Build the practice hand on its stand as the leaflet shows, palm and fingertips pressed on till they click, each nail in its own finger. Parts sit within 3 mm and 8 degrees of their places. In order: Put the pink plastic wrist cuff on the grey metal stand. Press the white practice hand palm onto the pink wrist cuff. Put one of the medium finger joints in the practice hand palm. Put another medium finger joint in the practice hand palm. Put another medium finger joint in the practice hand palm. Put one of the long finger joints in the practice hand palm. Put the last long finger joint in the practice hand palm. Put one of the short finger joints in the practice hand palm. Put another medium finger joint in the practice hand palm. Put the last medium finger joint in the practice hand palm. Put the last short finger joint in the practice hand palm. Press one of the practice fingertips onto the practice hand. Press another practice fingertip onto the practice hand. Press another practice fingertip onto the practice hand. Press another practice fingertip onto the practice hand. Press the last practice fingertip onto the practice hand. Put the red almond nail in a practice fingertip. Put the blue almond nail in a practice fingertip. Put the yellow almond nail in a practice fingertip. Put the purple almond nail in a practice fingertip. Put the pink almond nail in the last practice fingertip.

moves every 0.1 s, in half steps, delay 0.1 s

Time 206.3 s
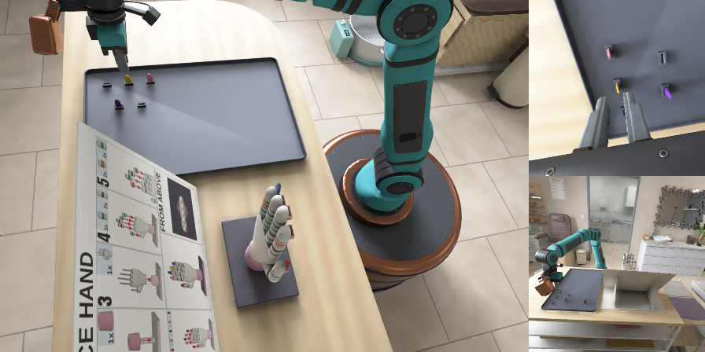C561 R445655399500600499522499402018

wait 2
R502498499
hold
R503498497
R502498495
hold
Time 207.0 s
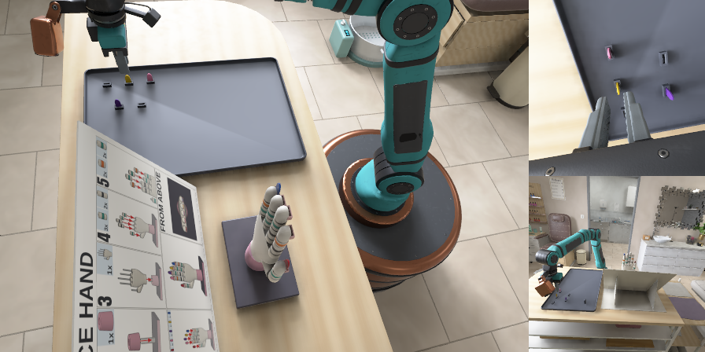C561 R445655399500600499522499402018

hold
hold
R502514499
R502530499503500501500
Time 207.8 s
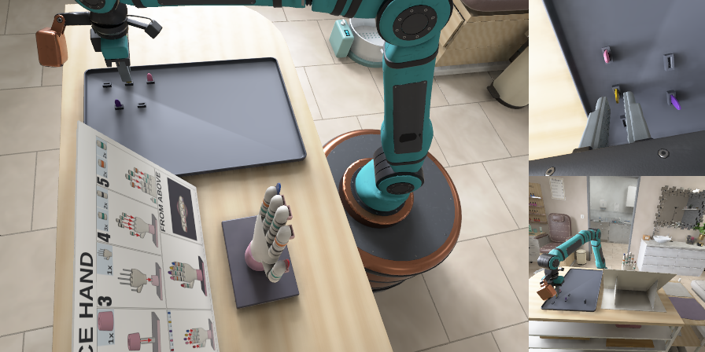C561 R445662399500600500522500402018

R502508499
hold
hold
R502498499500500500482
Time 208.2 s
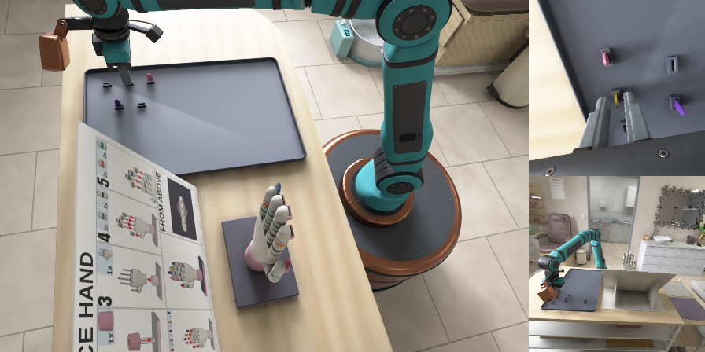C561 R445664399500600500522500402018

hold
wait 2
R502496499
R502492499
R502486499
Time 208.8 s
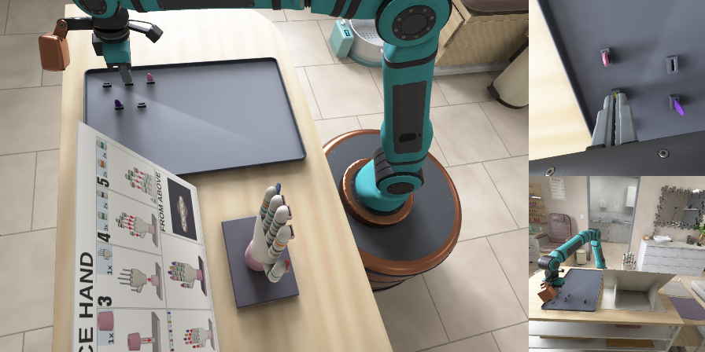C561 R445664399500600500522500402001

R502480499
R504468499
R503454497
R509430490
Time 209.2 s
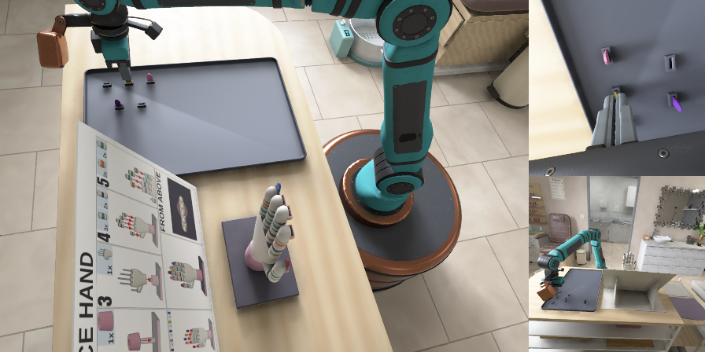C561 R445662399500600500522500402001

R516404481500502500500
R531388464500510500500
R544384447500522500500
R557392429500532500500
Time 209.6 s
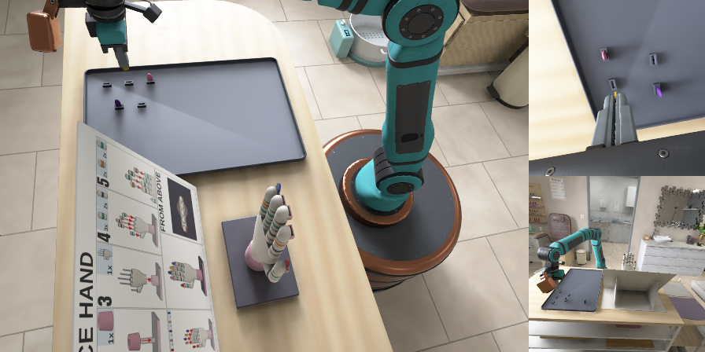C561 R447648397500600500520500402001

R564404420500542500500
R570414413500546500500
R574426408500548500500
R577434404500548500500
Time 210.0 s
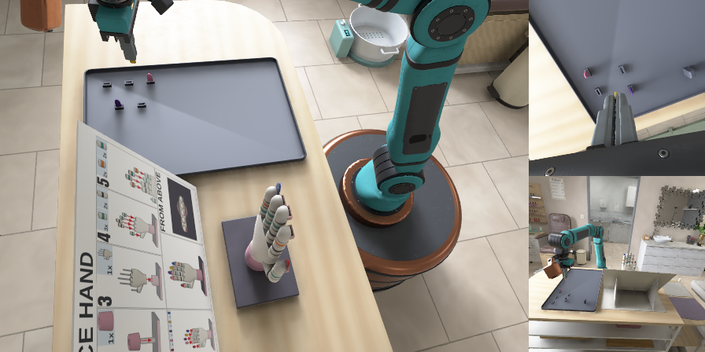C561 R457631384499600500498500400001

R579438404500548500500
R580444401500548500500
R582448400499548498500
R581452398499548498500
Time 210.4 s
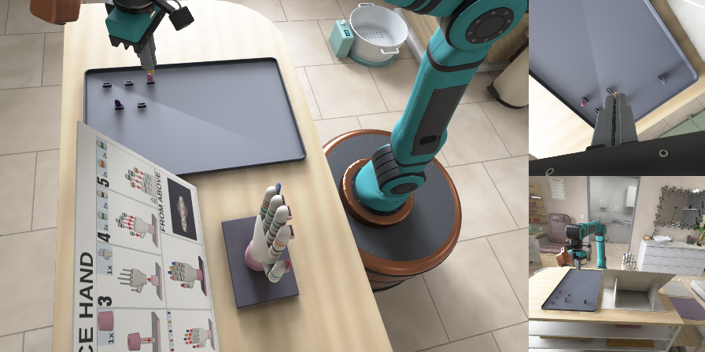C561 R472620366499600501466501406001

R584452400499548498500
R584452400498548501500
R584454400498548501500
R582454400500548500500
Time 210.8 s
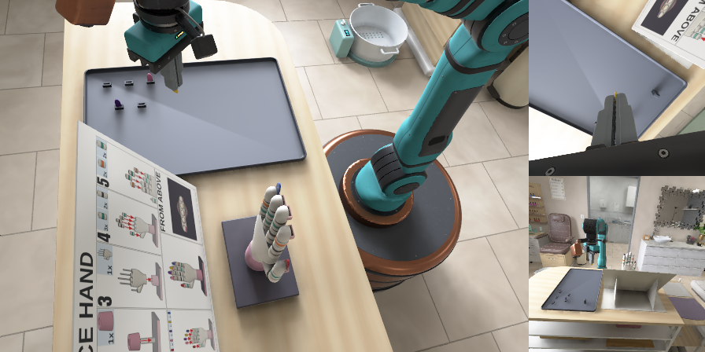C561 R484613351500600501444500417001

R581454398499548498500
R581454398499548498500
R582454400499548498500
R582456400500546500500
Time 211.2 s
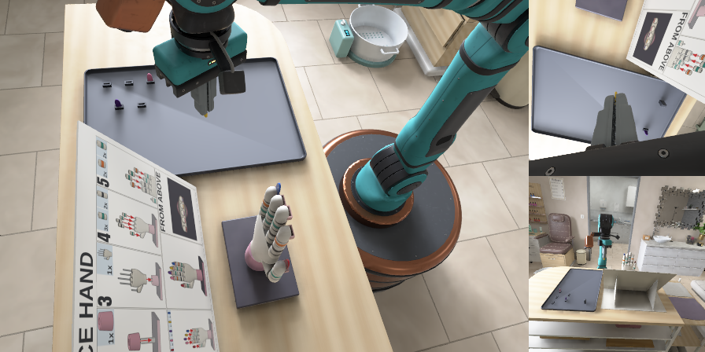C561 R498605333500600501422500437001

R584458400500546500500
R585462397498546501500
R585466397497544499500
R578474402497534499500
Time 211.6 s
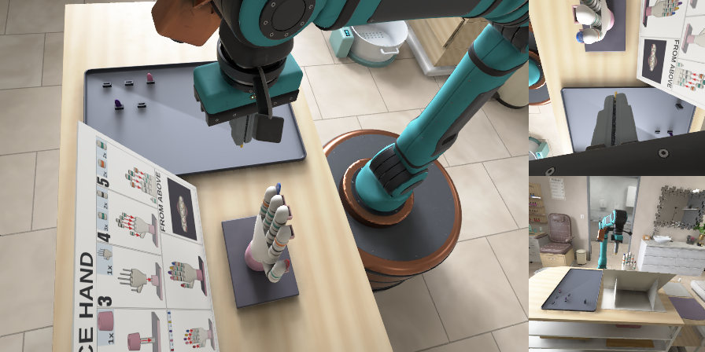C561 R513598316499600501408500461001

R570484413499522498500
R554498434499512498500
R536512459
R519516482
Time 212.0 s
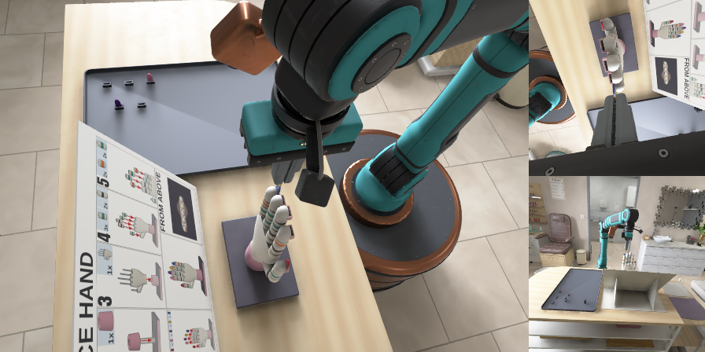C561 R525595301500600501403500477001

R509512495
hold
hold
R501498502
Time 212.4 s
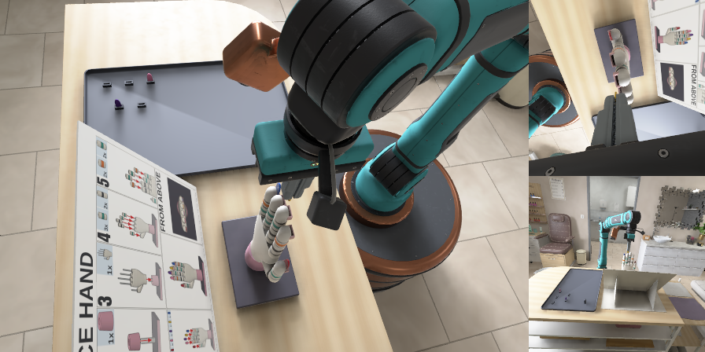C561 R527598298500600500403500477001

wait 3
R500498504
R500498506
hold
hold
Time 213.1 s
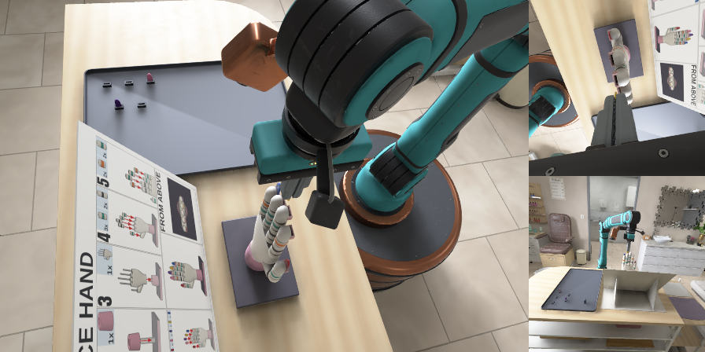C561 R527598299500600500403500477001

R503496501
hold
hold
R498500501
R494502502
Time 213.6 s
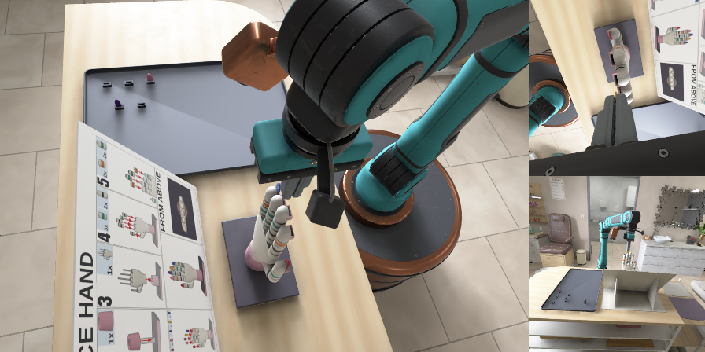C561 R527598298500600500403500477001

R494506502
R496510501
R501512502
R501512502
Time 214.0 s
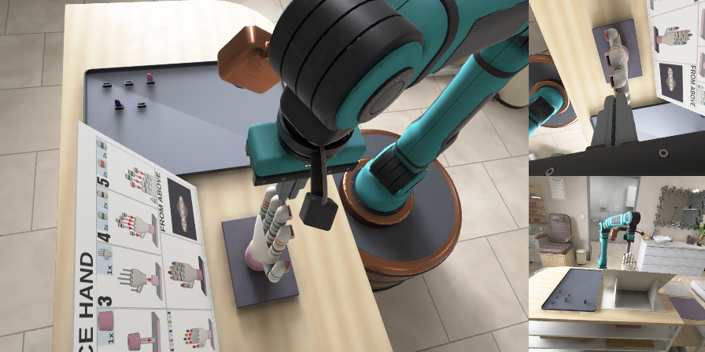C561 R526599298500600500403500477001

R503512503
R503510503
hold
R501502502
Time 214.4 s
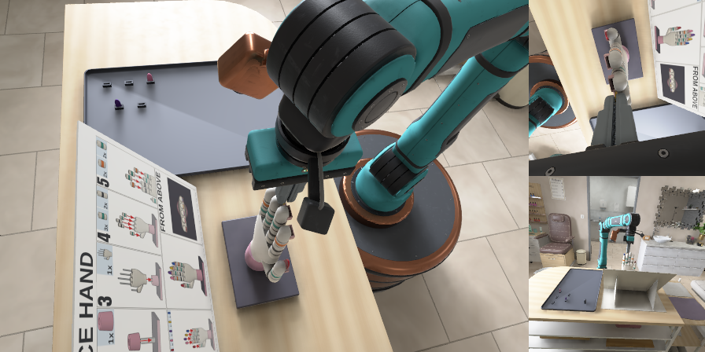C561 R526602298500600500403500477001

hold
hold
hold
R503498501498500501517
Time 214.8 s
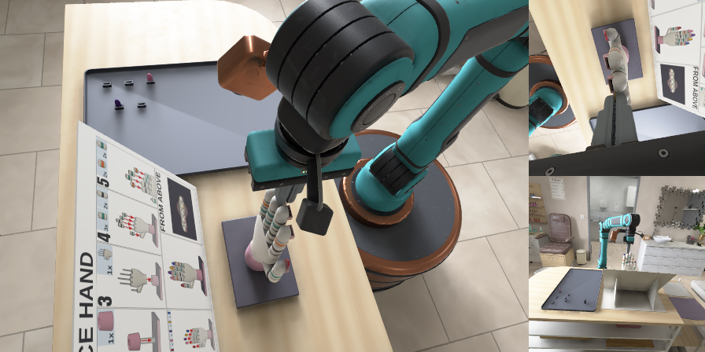C561 R526602298500600500403500477001

hold
hold
R501496504
hold
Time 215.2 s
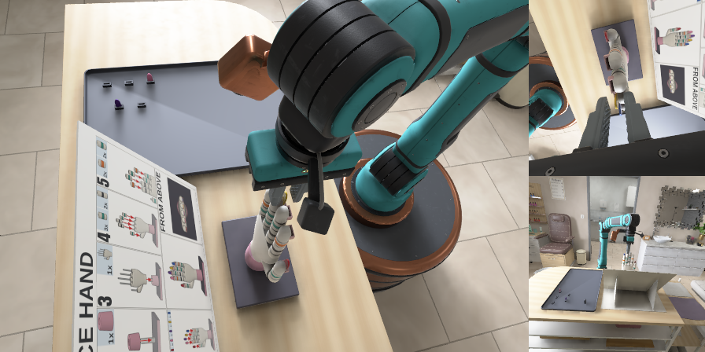C561 R526602298500600500403500477018

R498484511
R497476525500498500500
R486472554500492500500
R477480581500484500500
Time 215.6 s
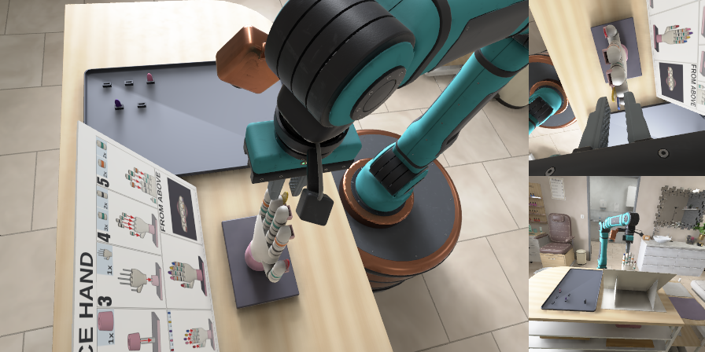C561 R525600301500600500403500477018

R461496600500474500500
R450512605501464502500
R439526598501458502500
R432534592501454502500
